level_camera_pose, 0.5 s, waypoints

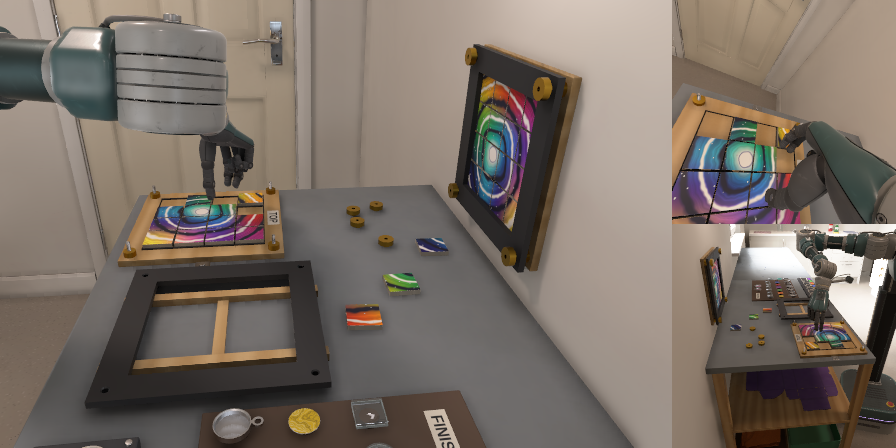R -203 373 871, -4 99 -9, 30 10 95, 62, tips 15 8 125, 23 85 125, 7 85 125, -10 40 66, -21 39 59. Base. Camera 452, 1 46 89, 100 -2 0
R449593468496599491530510595062t500500500i500500500m500500500r500500500l500500500 B500500500

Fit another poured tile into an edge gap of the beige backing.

R471593444495600495562507578062l501500500
